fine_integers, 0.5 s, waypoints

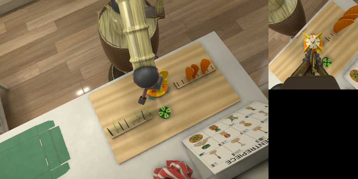R 455 79 163, -24 11 -96, 44 90 0, 2. Camera 780 29 1028, -34 -4 -94, 12 99 -8
45452,7914,16323,-6431,-28037,-811,173

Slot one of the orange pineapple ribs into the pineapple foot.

45471,7939,15745,-6435,-28039,-786,0
